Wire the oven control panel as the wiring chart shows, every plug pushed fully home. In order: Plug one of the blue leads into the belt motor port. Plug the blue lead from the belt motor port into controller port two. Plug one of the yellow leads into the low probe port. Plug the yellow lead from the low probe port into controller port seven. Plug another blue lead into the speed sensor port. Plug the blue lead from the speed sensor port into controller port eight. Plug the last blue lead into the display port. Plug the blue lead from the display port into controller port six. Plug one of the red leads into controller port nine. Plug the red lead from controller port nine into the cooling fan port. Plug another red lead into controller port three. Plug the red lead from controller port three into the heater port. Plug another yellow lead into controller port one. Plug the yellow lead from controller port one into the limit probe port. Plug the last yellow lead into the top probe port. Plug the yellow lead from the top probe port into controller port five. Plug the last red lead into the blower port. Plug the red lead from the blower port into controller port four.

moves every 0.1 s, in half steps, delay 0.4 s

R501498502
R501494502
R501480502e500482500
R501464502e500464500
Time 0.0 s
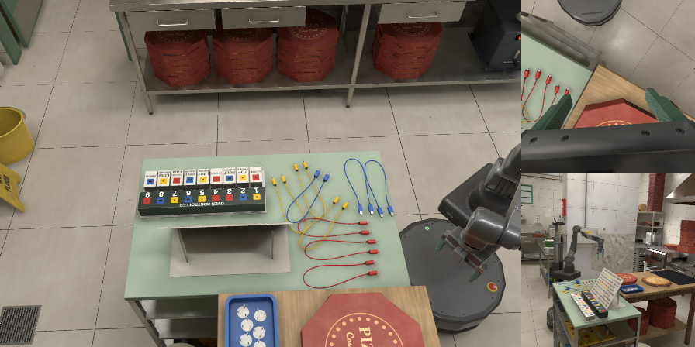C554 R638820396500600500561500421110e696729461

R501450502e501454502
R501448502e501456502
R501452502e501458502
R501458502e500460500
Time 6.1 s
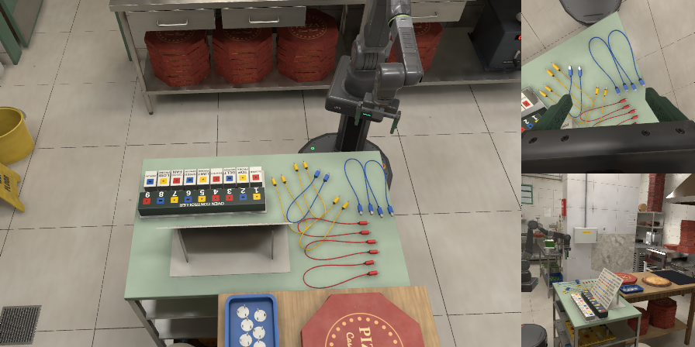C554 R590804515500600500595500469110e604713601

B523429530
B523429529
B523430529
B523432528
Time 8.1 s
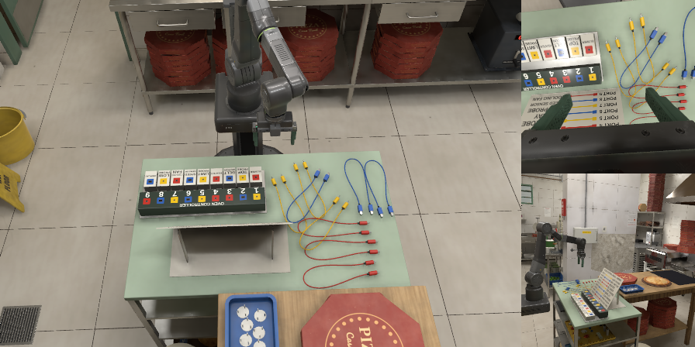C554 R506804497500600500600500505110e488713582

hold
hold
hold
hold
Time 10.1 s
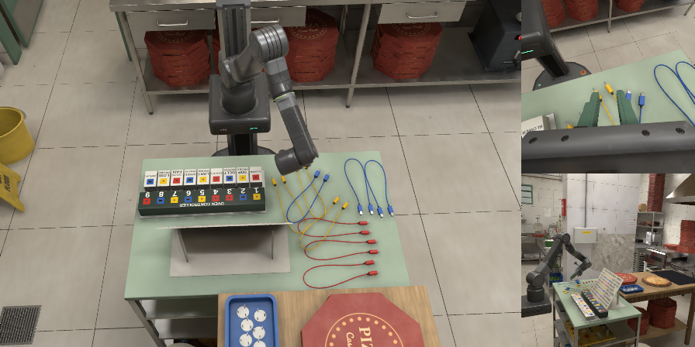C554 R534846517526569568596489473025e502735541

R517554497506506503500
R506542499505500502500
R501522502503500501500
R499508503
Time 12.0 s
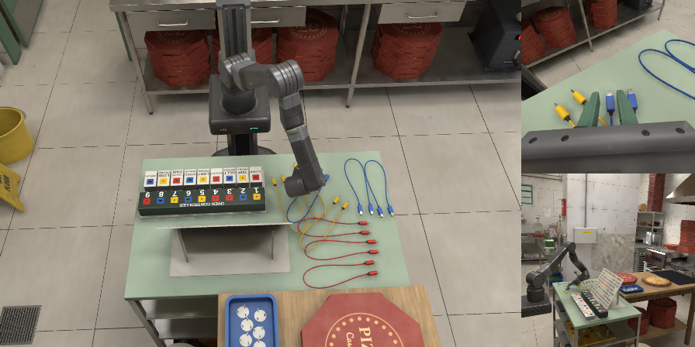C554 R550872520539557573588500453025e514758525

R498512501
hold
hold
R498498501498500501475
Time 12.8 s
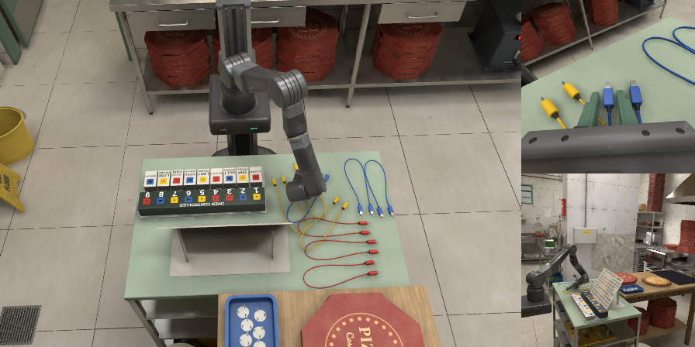C554 R551880521538557573589500454025e517764522

hold
hold
hold
R498482501496498500500
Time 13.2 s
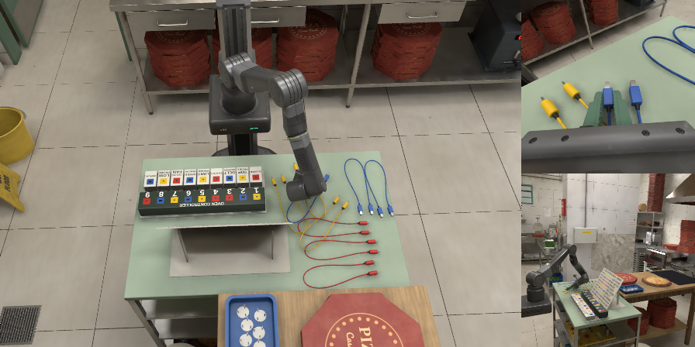C554 R551880521538558573589500454014e517764522

R498464501489496501500
R498452501480494505500
R500448500474494508500
R503438498468492509500
R507430496464490509500
R511422496461490508500
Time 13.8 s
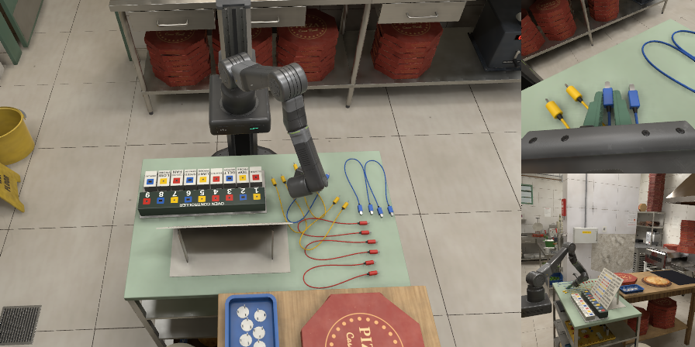C554 R551876521536562570590499455014e517760524

R514418497462490506500
R516416496464492502500
R517416497467494498500
R517414497469496497500
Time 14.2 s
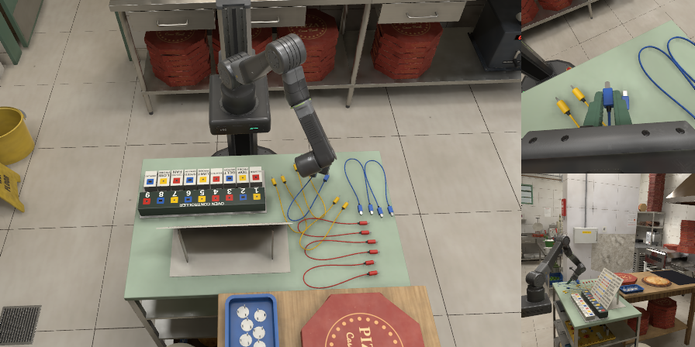C554 R552862520527579554592495462014e515743539

R517412497472498495500
R518412499475500493500
R518412499479500491500
R516412500481500490500
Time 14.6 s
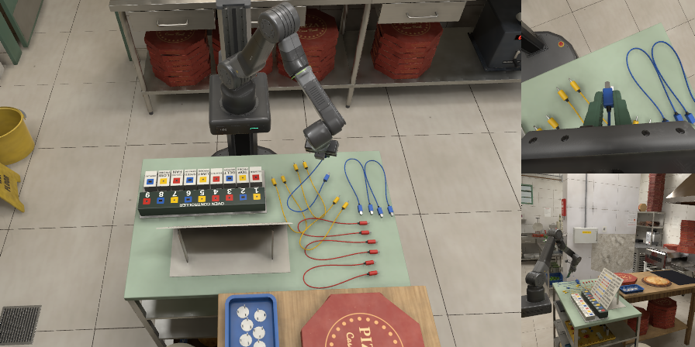C554 R556844519524591533594487469014e510728557

R515410498485502490500
R514410501487504489500
R514410501490504490500
R513410502493504488500
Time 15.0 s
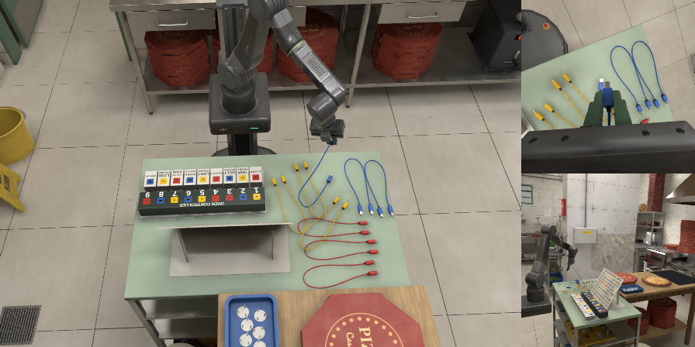C554 R560825518528595517593477473014e501719572

R511410503495504487500
R506408503496504489500
R506408506498504488500
R506408506499502487500
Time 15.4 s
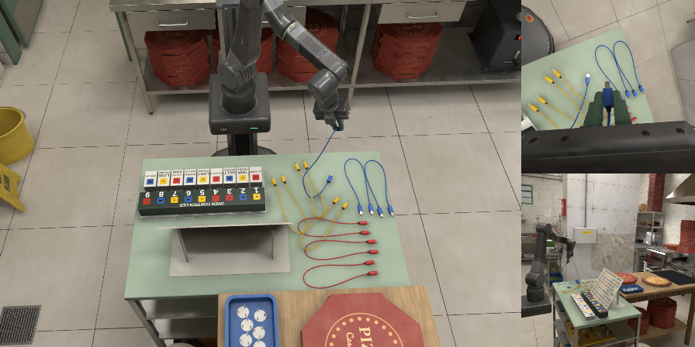C554 R564806518535593507591468473014e493715582

R505408504499502487500
R502410503499502487500
R503414505499500487500
R503420505496500489500
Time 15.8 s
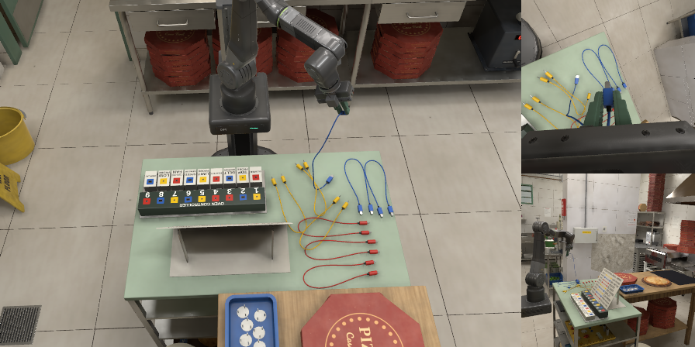C554 R566787519544590503586459471014e486712588

R502426503491500489500
R502432503491498489500
R501440502491498489500
R500448500492500491500
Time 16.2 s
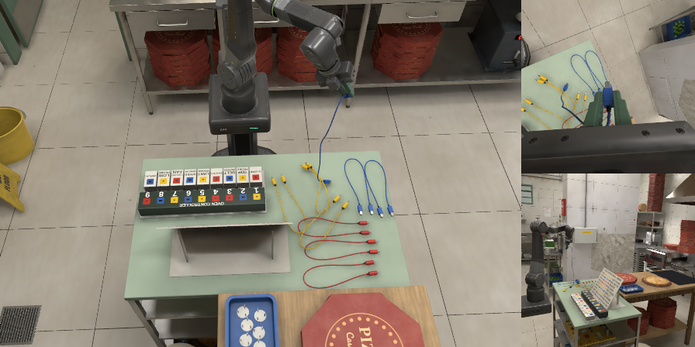C554 R567768519552585502582450471014e481711593

R499456503493500492500
R501464502493500492500
R500472500494500494500
R498484501
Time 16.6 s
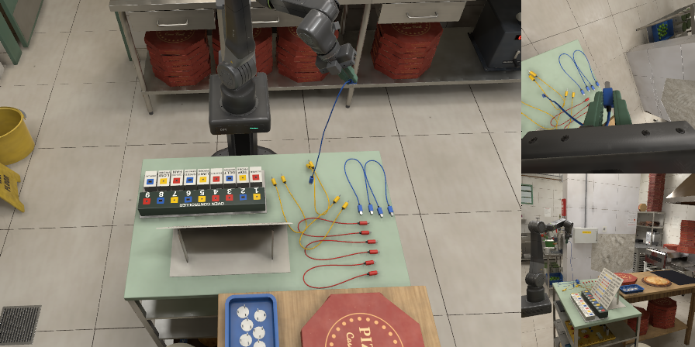C554 R567754520559581497578442475014e478711596

hold
R498498501
hold
hold
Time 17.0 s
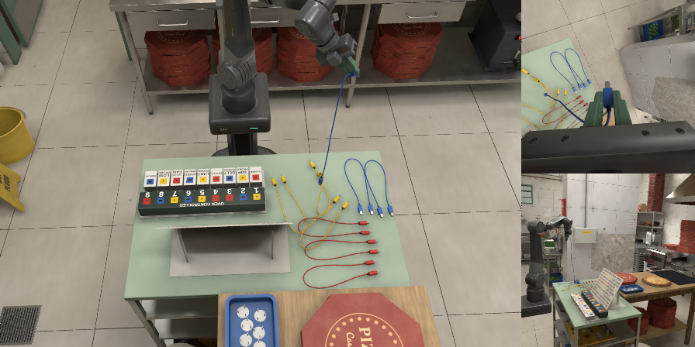C554 R568747520562578494575438478014e476710598

hold
hold
hold
R498502501
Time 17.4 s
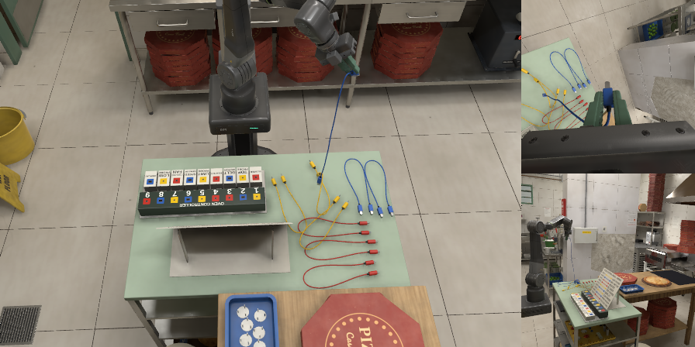C554 R568747520562578494575438478014e475710598

hold
hold
hold
R494498501
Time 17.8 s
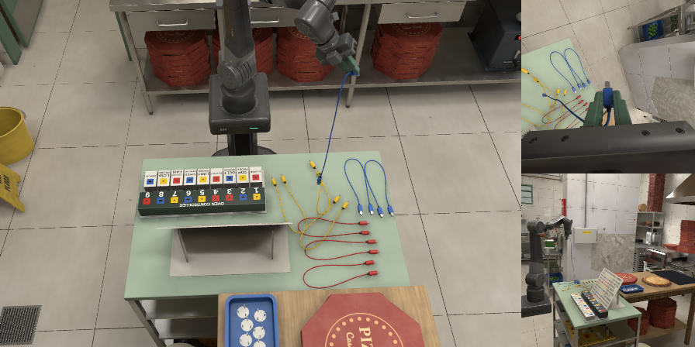C554 R568747520562578494575438478014e475710598

R488502500
R483522498508504498500
R477546497515506498500
R466568496509498500500
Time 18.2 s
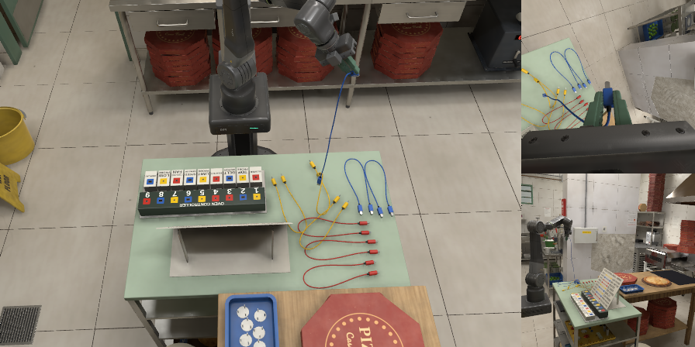C554 R568747520562578494575438478014e475710598

R455580498499484498500
R444588499489476497500
R439590498481472499500
R436590497474468499500
